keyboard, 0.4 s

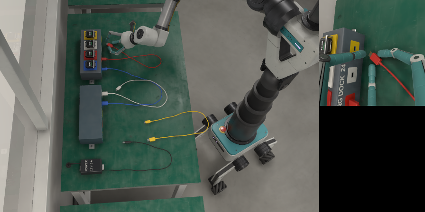R -163 1523 1111, -62 71 34, 62 71 -34, 28, tips 0 -20 199, 18 10 200, -17 10 199. Base. Camera 1544, 5 89 45, 100 -6 0

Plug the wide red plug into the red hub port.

> f3
